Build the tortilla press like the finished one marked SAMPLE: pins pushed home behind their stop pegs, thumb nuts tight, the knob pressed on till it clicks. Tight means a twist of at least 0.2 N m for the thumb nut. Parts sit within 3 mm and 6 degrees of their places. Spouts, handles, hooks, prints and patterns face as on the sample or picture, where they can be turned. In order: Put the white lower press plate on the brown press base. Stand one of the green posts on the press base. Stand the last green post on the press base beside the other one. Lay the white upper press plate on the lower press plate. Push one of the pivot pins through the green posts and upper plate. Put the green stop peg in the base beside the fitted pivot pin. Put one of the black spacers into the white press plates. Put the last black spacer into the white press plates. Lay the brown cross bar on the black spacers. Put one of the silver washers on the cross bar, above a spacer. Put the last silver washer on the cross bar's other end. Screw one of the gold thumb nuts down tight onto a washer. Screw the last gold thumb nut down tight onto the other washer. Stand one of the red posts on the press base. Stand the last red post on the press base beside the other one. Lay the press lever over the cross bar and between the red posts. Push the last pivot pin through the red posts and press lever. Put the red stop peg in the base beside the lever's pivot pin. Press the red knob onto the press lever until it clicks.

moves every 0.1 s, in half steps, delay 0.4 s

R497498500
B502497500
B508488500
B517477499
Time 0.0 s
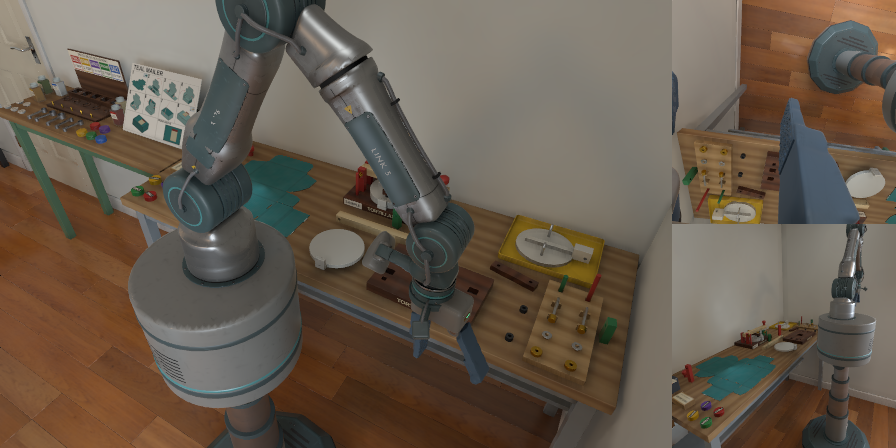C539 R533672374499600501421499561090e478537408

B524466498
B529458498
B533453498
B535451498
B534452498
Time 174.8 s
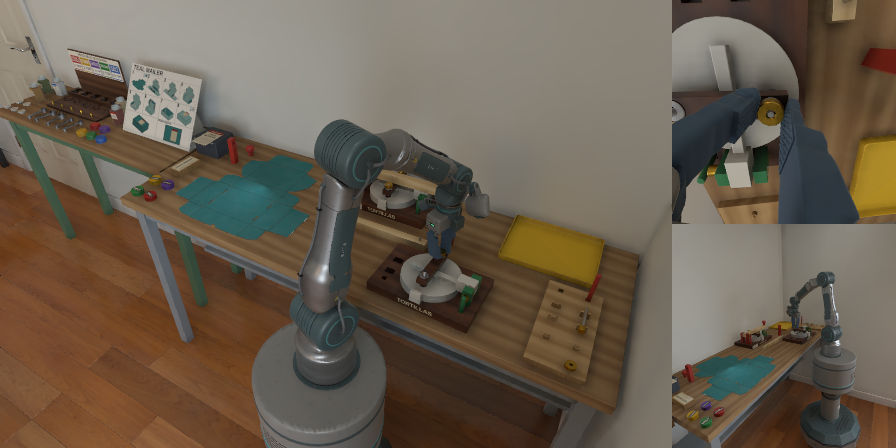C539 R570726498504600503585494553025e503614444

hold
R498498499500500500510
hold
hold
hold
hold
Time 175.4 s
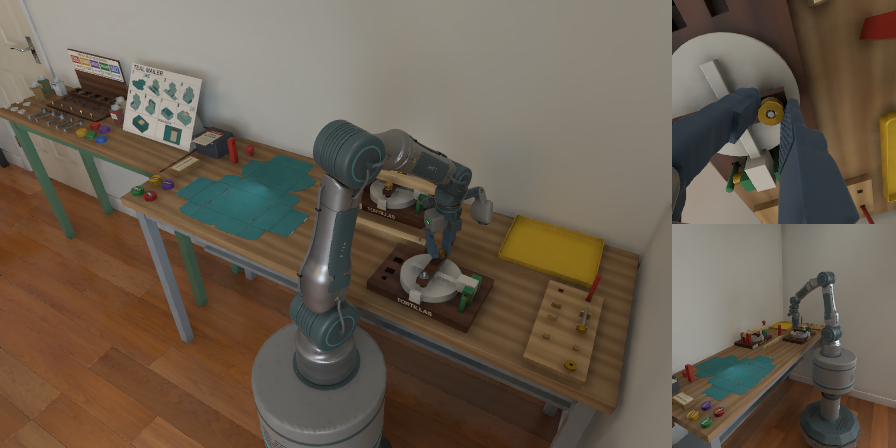C539 R570726498505600503592494539025e503614444

R497498497500500500491
hold
hold
R498498499
hold
hold
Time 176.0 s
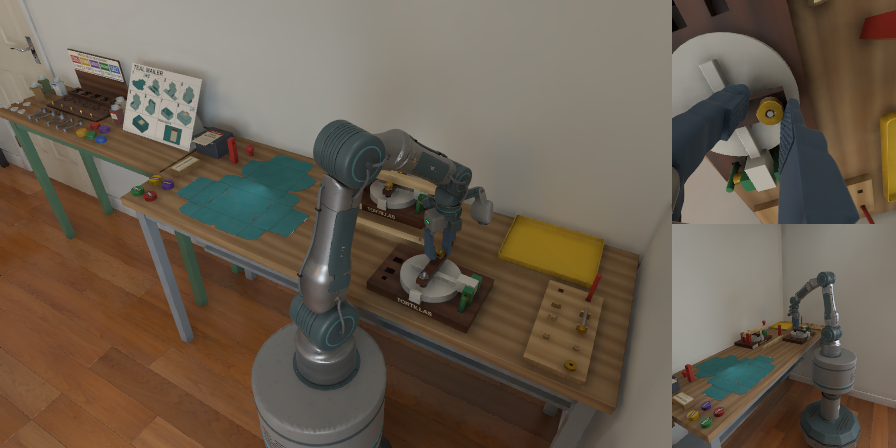C539 R570726498505600503592494538026e503614444

R498498499500500500504
hold
R500490500
R500476500
R508462490500494500500
R519458471500488500500
R537468450501478498500
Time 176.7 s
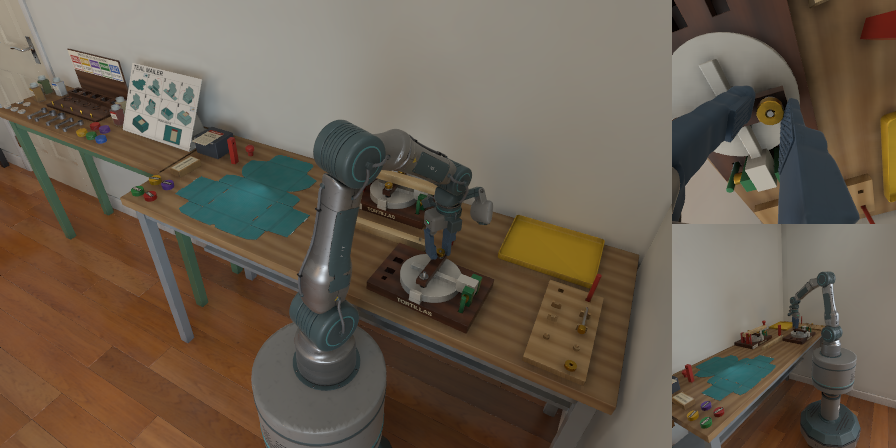C539 R570725498505600503592495539030e503614444

R554486430502468496503
R564500418500462496500
R565510415500460496500
R564516415501460496500
R565520416501462496500
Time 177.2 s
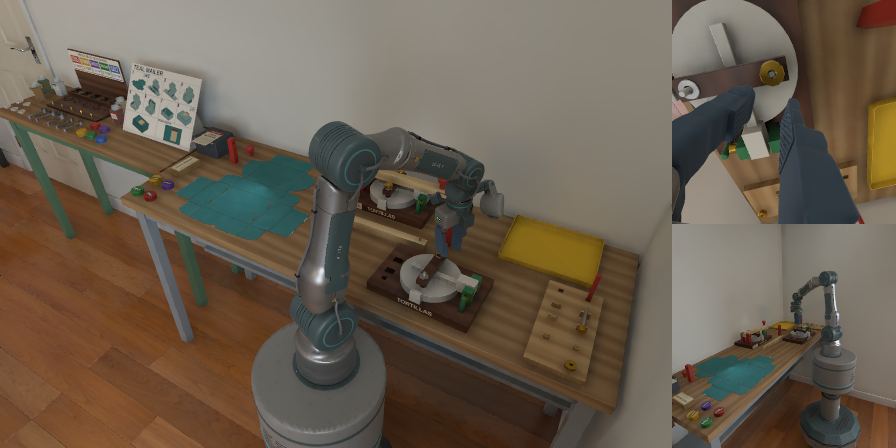C539 R578718488505600505585493553030e501613440

R565522416501462496500
R564524416501462496500
R563522416500462497500
R563522417500462497500
R564524417503462498500
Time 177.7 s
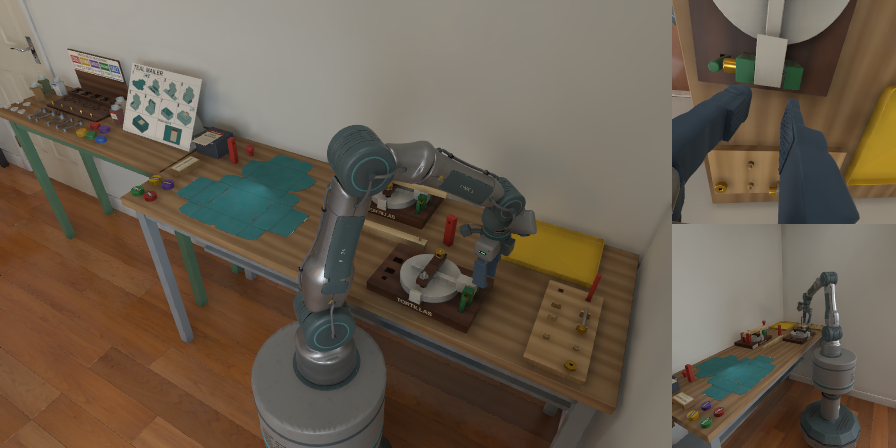C539 R594722468506599509562490578033e508614438

R564524416504462498500
R561522417501460497500
R561522418501460497500
R560520420501462498500
R557516423502464498500
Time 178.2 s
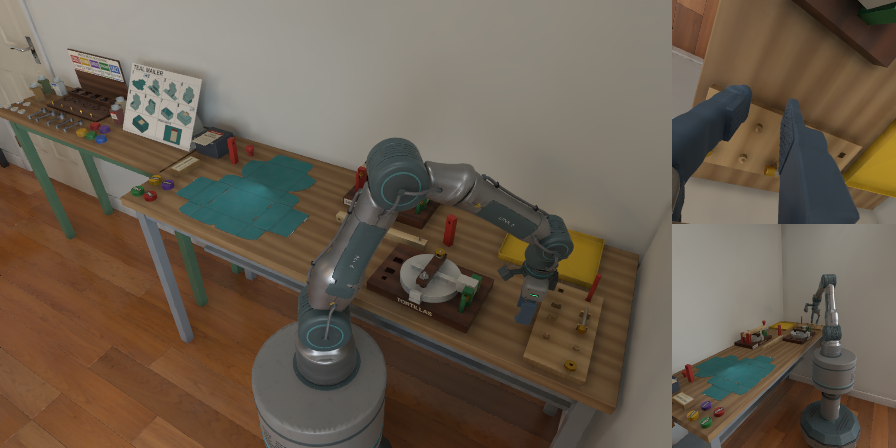C539 R612729445503599514530486594033e524619433

R546516439502472498500
R527522462500482500500
R511520482
R502508494500498498500
hold
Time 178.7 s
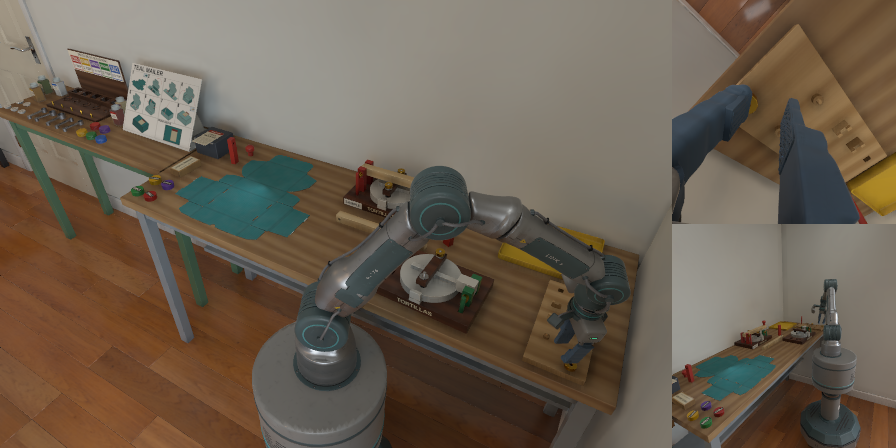C539 R629734424499598517495482598033e543629424

hold
R498498500
hold
hold
hold
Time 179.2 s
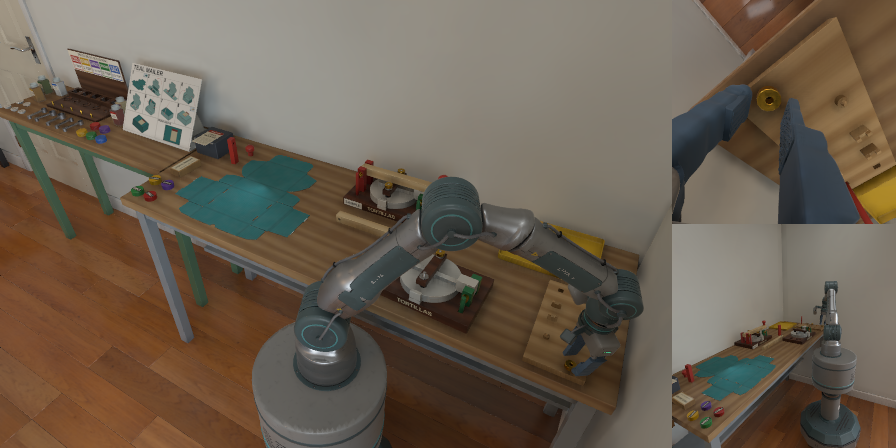C539 R632738420498598518490482598033e548633421

hold
R496500500498514500500
R496506500498526500500
R496510502500528500500
R498514500500526500500
R498516498500516500500
R497516496
R497508496
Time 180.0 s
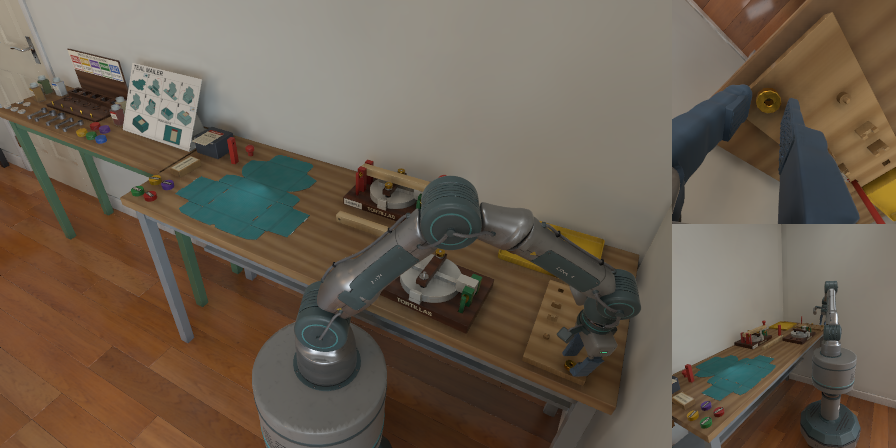C539 R632739420500599517502483599033e548632422

hold
hold
R498496500500500498466
R498498500
hold
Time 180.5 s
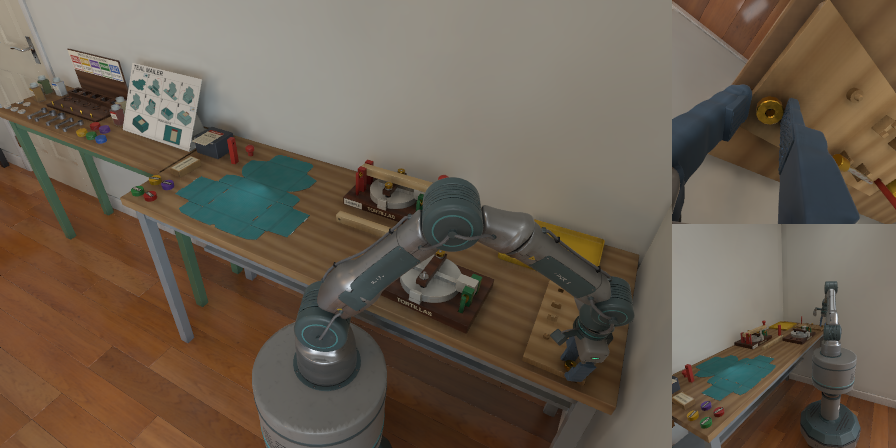C539 R632743420501599517512483598033e549633421

hold
hold
hold
R496480501
R489466504500496500500
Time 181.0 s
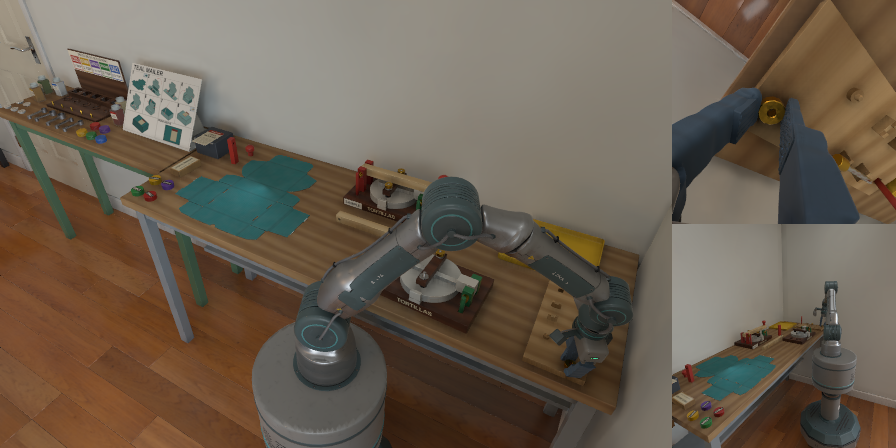C539 R632743420502599517511483598023e549633421

R468462521500488500500
R443470540500480500500
R426472555500472500500
R419472561500468502500
R416474562500468502500
R414474562502468502500
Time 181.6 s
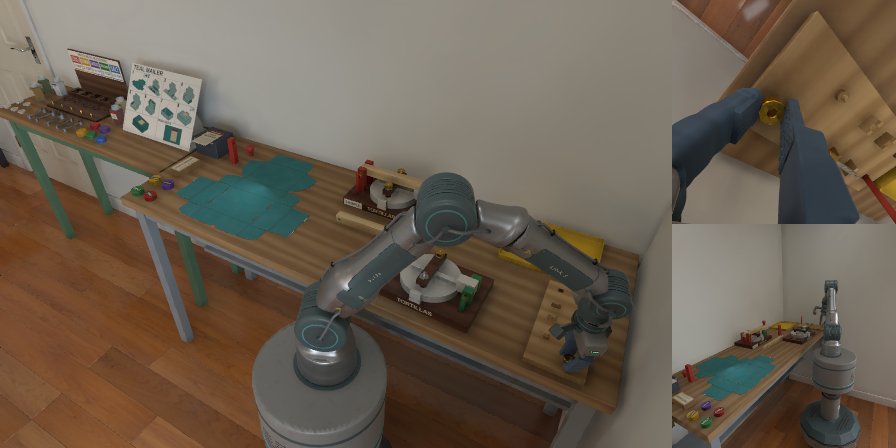C539 R628738423501599517505483598023e542628424

R414472563502468502500
R416470563502468502500
R416472562502468500500
R413472561502468500500
R414472562499468502500
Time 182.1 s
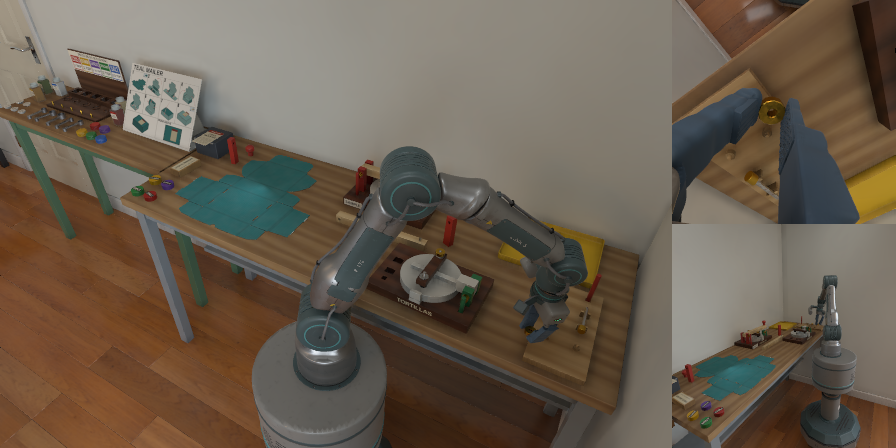C539 R608732437497599516480483596023e528620430

R415470562499468502500
R415472563501468503500
R416472562502468501500
R415472563502468501500
R415472563502468501500
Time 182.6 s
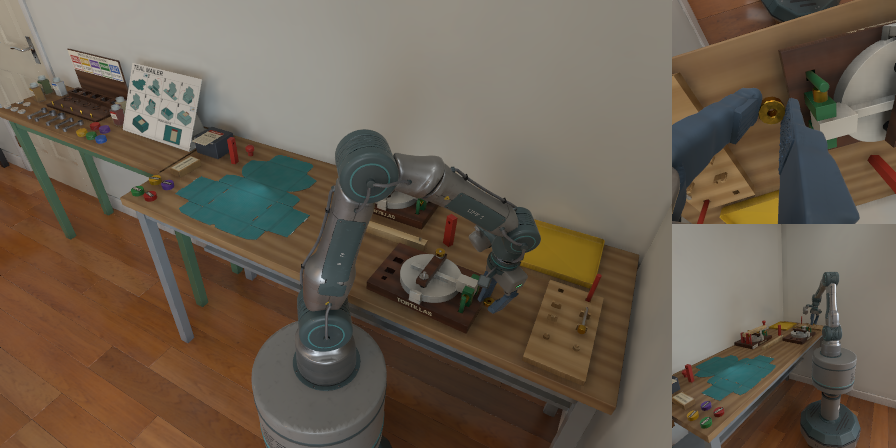C539 R583724456492599514449484585023e505613434

R419480561502470504500
R427490555502472504500
R448508538501480501500
R469518520501490501500
R487514509
